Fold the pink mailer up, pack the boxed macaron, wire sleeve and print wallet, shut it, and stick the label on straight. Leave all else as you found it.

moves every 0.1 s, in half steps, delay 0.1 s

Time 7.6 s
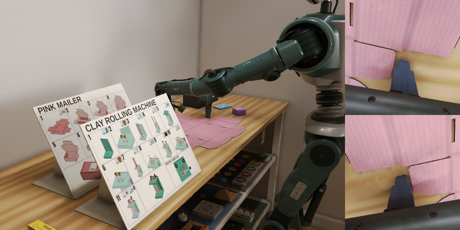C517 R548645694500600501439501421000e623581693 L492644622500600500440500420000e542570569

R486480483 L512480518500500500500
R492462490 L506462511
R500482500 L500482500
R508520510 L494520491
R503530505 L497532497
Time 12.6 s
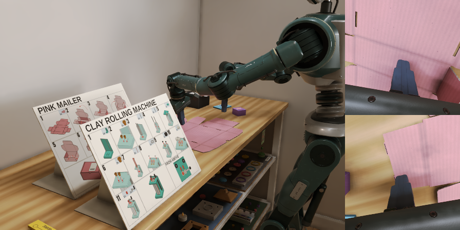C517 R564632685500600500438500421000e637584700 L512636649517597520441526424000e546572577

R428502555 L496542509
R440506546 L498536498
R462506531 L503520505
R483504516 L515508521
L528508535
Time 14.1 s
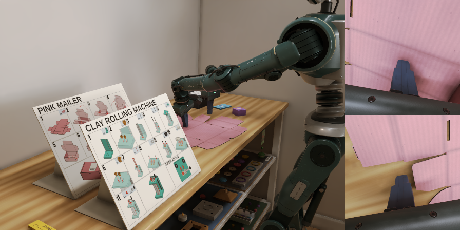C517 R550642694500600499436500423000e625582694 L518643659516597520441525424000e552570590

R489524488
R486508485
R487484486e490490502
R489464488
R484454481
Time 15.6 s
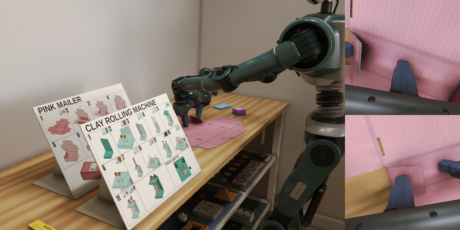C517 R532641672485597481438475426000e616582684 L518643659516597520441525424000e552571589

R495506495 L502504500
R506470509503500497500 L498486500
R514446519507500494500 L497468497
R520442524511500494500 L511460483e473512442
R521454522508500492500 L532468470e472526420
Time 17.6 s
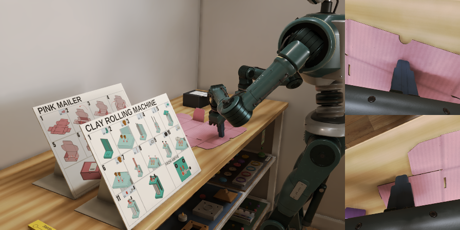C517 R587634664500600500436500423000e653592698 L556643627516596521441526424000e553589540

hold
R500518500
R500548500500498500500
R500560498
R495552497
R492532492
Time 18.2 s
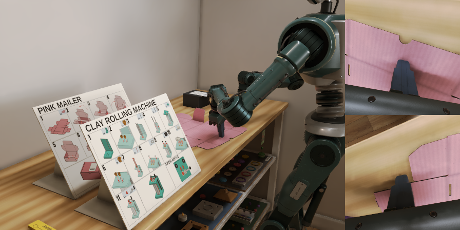C517 R587643664500600500436500423000e654594696 L556643627516596521441526424000e553589540

R489512486
R486492483500500500500
R486466483
R495472497
R508510510
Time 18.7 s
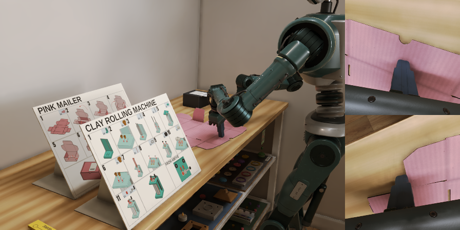C517 R585641662501600501436501423000e651594695 L556643627516597521441526424000e553589540

R508532510
R497520497
R486492485
R486472485e480494500
R484456483e474492504
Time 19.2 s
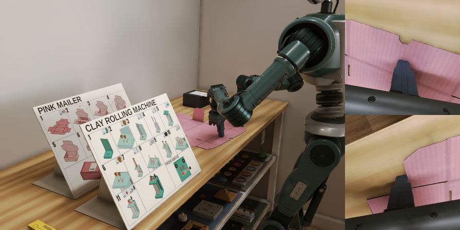C517 R585643662501600501436501423000e651594695 L556643627516597521441526424000e553588540

R480454476
R472460463495500505500
R464472457492500508500
R462484457486500511500
R462494457483500514500
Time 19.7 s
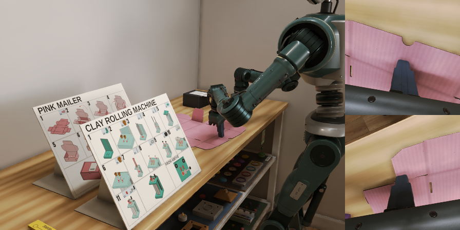C517 R580634655498600498436498423000e645594693 L556643626516597521441526424000e553589540

R464508459483500514500
R464522459485500514500
R470536464486500511500
R475546469488500511500
R483538479492500508500 L502490500
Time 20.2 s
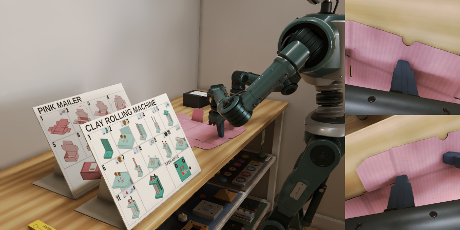C517 R570638644487598484437479425000e643597687 L556643627516597521441526424000e553589540

R492518492 L499468496
R503484505502500498500 L478446476497502503500
R514452517507500494500 L449438444490502508500e468456466
R510432510 L427446420484502512500
R496430491498500500500 L418460407484502512500
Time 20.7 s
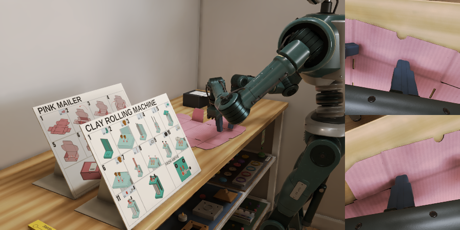C517 R570638643485597482438477425000e643598687 L552634621513598517440522423000e549584536

R475460462495500503500 L416480406484502512500
R458502440497500503500 L414498406485502514500
R453546433498500502500 L427516418484502512500
R459574441 L446526438488502509500
R475574462 L470524466
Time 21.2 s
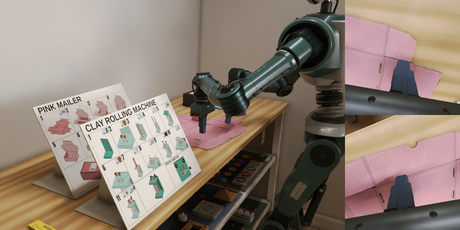C517 R561635632484597481438475426000e634599677 L529630596502600502437503423000e546573521

R491550486 L489512486497500503500
R498526498
hold
hold
hold
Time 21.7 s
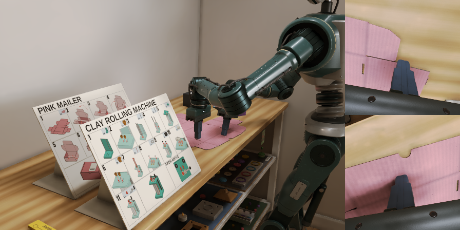C517 R559643628483597480438474426000e634600675 L526633593500600500436500423000e547573520

hold
R500512502 L495530495
R500514502 L492558492
L495564495
L501546504
L509524512
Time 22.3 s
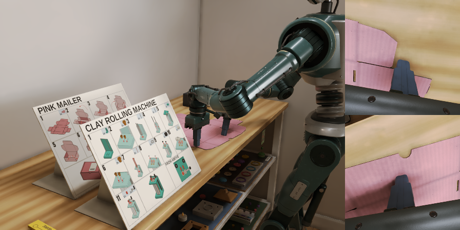C517 R559643628483597480438474426000e634600675 L525643592500600500436500423000e549576521

L512504516
L512478516
L506460509
L498486500
L490524490
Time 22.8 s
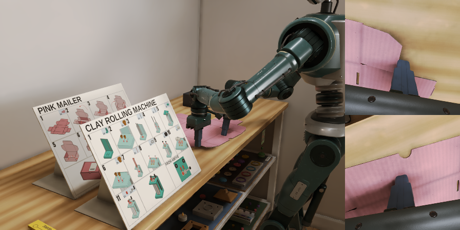C517 R559643628483597481438474426000e634600675 L527640594499600499437499423000e548576522

L495530497
R500514502 L508512510
L514484517e493494508
L514462517
L520454524
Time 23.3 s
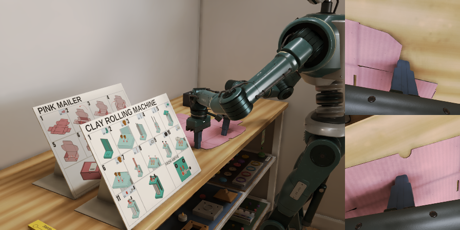C517 R559643628483597481438474426000e634600675 L527642594499600499437498422000e548576523

L525458531
L534468542508500492500
L542480550514502489500
L547498557517502484500
L547512555519500484500
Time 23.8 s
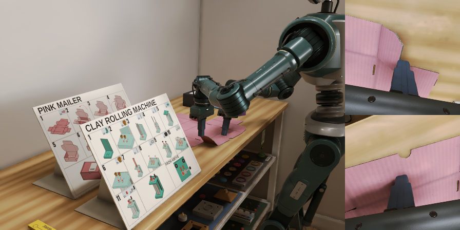C517 R560643629483597481438475426000e634599675 L532632600501600502437502423000e546575525

L536516545519498486500
R500512498 L533528540517500486500
R494504493 L529544537513500487500
R492494490e488496501 L523546530512500489500
R494474491 L512532516
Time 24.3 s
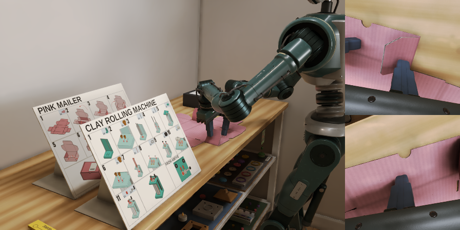C517 R559643628483597481438475426000e633600675 L542638612514598517438522425000e549581529

R506454507500500500500 L502506502
R534444542505500495500 L492470490497500505500
R557446574512500489500 L486442483493500508500
R569458593515500486500 L497430495497500503500
R575474598515500486500 L518440515502500498500
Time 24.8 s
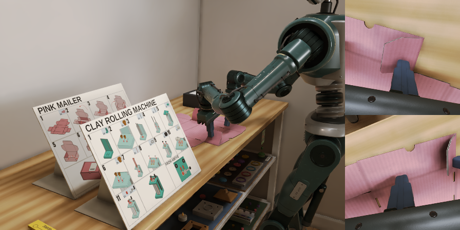C517 R566631637488598486437481424000e636596684 L542634612514598517438522425000e548580528

R579494601515500486500 L540478541503500495500
R577508598515500486500 L556518558503500495500
R562522579514500487500e553480546 L556560558
R543526554510500490500 L543580546
R520518528 L524570524
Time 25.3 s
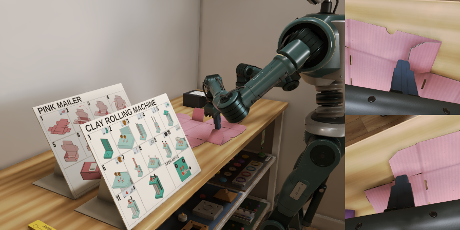C517 R584632661499600499436498423000e650592697 L553636623517597519439525425000e551586538

L510546508
R500498498 L500504502500500500510
L502504502500500500505
L500502500500500500500
hold
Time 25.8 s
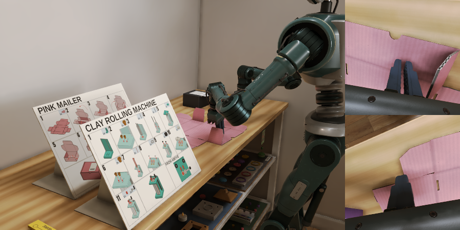C517 R586633662500600500436500423000e651592697 L555641625517597519439525425003e552587539

L500500500
hold
hold
hold
hold
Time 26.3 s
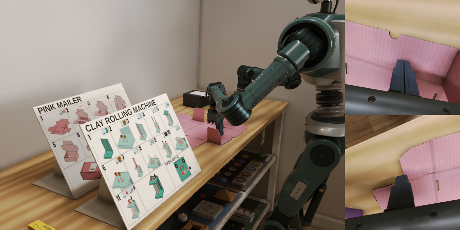C517 R586633662500600500436500423000e651592697 L555641625517597519439526425000e552587539

R506518517500496500500 L502506502500496500500
R511536530500492500500 L503514503502494502500
R509548523 L503516503
R501550504 L500512502500498500500
R497538495 L500508500
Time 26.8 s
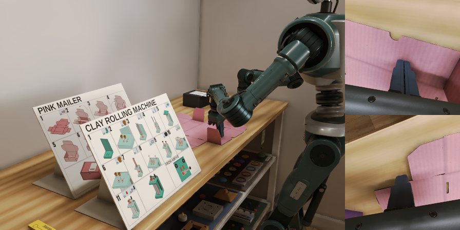C517 R587639666500600500439500421000e655592699 L556643626516597521441526424000e553588539

R494524493
R492512490 L500508498
R489500486
R486484483
R487464486 L500508500
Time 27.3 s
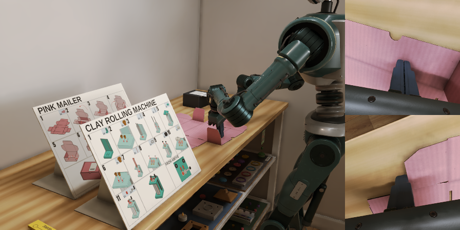C517 R586645665500600500439500421000e653593696 L556643626516597521441526423000e553588539

R484454481
R483456477
R480464474497500503500
R477472470495500505500
R474484467492500508500
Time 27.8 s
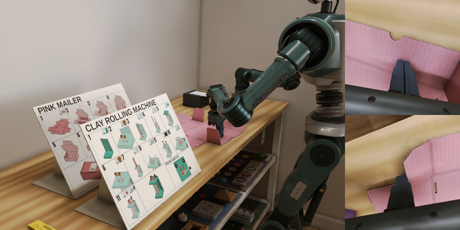C517 R582634660500600500439500421000e647593695 L555643625515597520441525423000e553588539

R472494463488500509500
R472504463486500509500
R469510462486500511500
R467520460484500512500
R467530460484500512500
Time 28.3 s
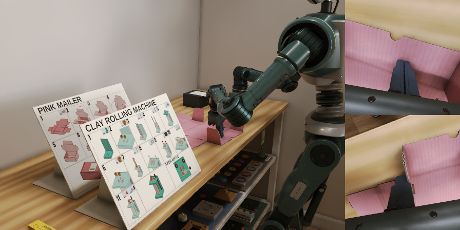C517 R576633652493599490439488421000e645595691 L555643625516597520441525423000e553588539

R472540465486500511500
R478548472490500510500
R486532485
R497508495 L502504502
R506472509503500497500 L502486502
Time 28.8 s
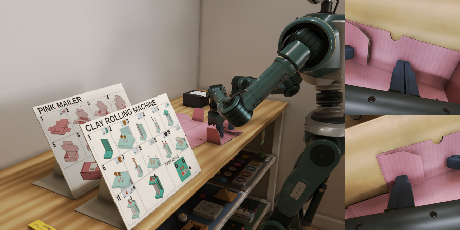C517 R570642644484597480441475423000e646599686 L555643625515597520441525423000e553588539

R517442521507500492500e487480525 L500460500
R523430532512500491500 L492420492497500503500
R531434538514500489500 L483394477493500506500
R543440554512500489500 L461402453490500508500
R554448570510500492500e528458563 L442428431490500508500
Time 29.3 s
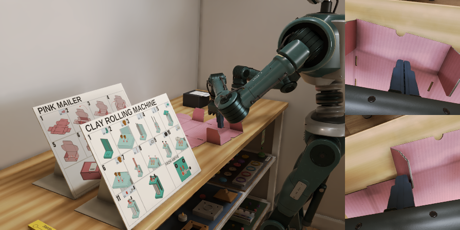C517 R574629649490599488440484422000e643594691 L554628623514597518441523423000e549584538

R563470582509500494500e550452571 L428460413489500506500
R566494588508500492500e569460561 L422488404489500506500
R566518588508500492500 L421506401489500506500
R561532583508500492500 L423516402490500508500
R550538569507500494500 L424530404490500508500
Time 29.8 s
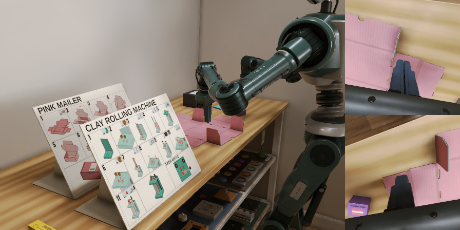C517 R592625673497600497439496421000e661583708 L533619598506600508440510421000e546571519

R533532548505500497500 L427544409490500508500
R516518525 L441546427491500506500
R504506509 L458536450493500506500
L478520474
hold
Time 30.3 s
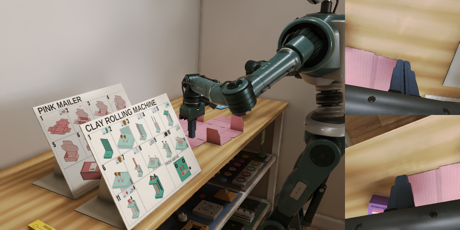C517 R598630681499600500439499421000e668581710 L519628580501600501439501421000e549568511

hold
hold
hold
R466512534 L477508509
R435526567 L453514518500502500500
R422548576 L440516523
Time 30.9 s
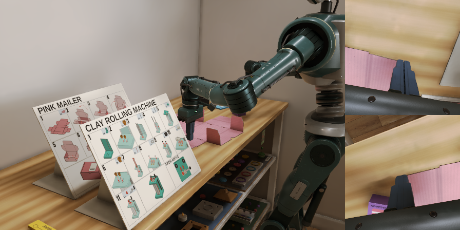C517 R594632686499600500439500421000e663581710 L515630580500600500439500421000e548569514

R432562562 L438520526
R458560534500500500500 L436540534
R481546508 L436560543e481518580
R490526492 L460560533
R489506488 L487544517
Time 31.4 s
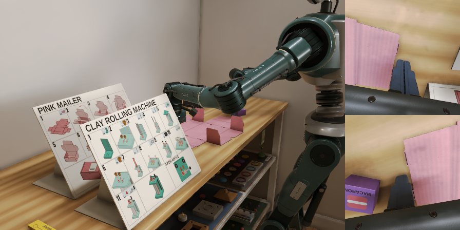C517 R582645696500600500439500421000e656584706 L498640589500600500438500421000e543574531

R489490486 L506524509500500500500
R494476489 L508506510
R494466493 L508488510
R492462490498500502500 L509476512
R486462483492500508500 L509466514
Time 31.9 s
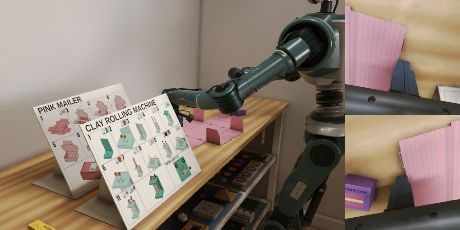C517 R580640695501600500439501421000e654583707 L499643591500600499439499421000e543574532

R482464475485500514500 L512462518
R477470468479500517500 L515462521511500494500
R471476461477498517500 L518466527518500488500
R467486454479498515500 L526472533521502483500
R465500450483498514500 L529478541523502483500
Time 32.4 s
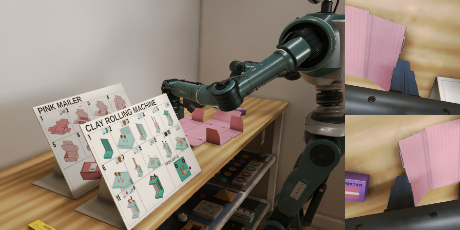C517 R576631689490599487440483422000e655583707 L501633594504600505439507421000e543572530

R468506456488500509500 L532484542521500485500
R471510461493500506500 L534492544517500486500
R480508476497500503500 L536504545512502489500
L531510540507500494500
L522508526
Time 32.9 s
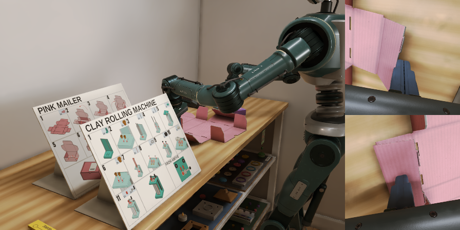C517 R569633680484597480441474424000e651586703 L508631604515597519440524424000e544575532

L513504512
hold
R500502500
hold
hold
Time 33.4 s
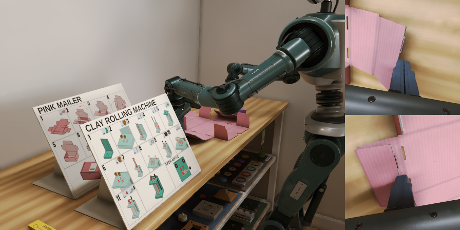C517 R569633680484597480441474424000e651586703 L511632606516597520441525424000e544576533

hold
R500502500
hold
hold
hold
R500480498 L493502497493500506500
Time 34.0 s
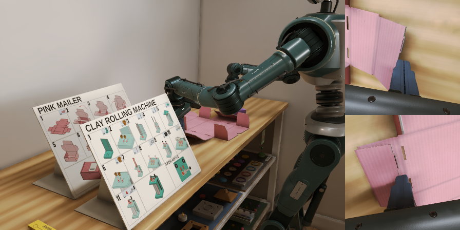C517 R569633680484597480441474424000e651586703 L511632606516597520441525424000e544576533

R494460491 L488504492486500511500
R468464466 L487510486481500514500
R443484435e433504474 L488522482479500517500
R433516418 L489532486481500514500
R435546420 L494536491484500512500
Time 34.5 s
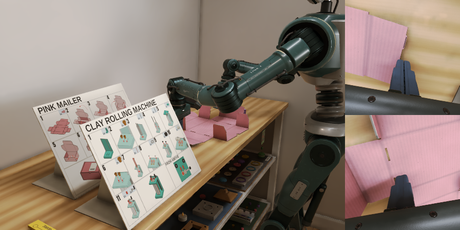C517 R561627671484597480441474424000e644586701 L508636603504600506439507421000e543575535

R449568433 L497522497490500508500
R460574449
R480560474 L500500500
R494538493
R500520502
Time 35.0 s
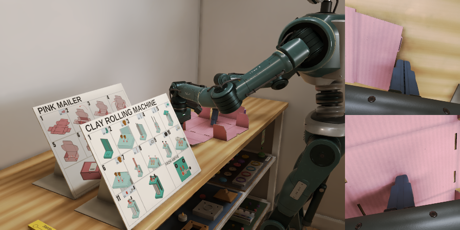C517 R551643657484597480441474424000e632591689 L507639603500600499439499421000e544576537

R502512500
R502512500
hold
R502512500
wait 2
L495516503
R502514500 L493530506502502498500
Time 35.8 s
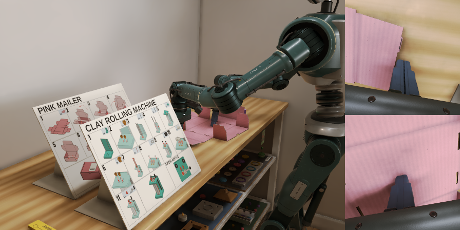C517 R551644657484597480441474424000e632591688 L507640603500600500439500421000e544577538

L498528509
L505512511
L506494511
L506480509500500500500
L508470510
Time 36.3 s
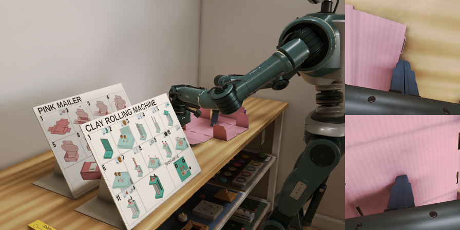C517 R551644657484597480441474424000e632591688 L507643604500600500438500422000e544578539

L511466514e491486496
L514464519509500494500
L517466523515500486500
L520472526519500484500
L523478532519500484500
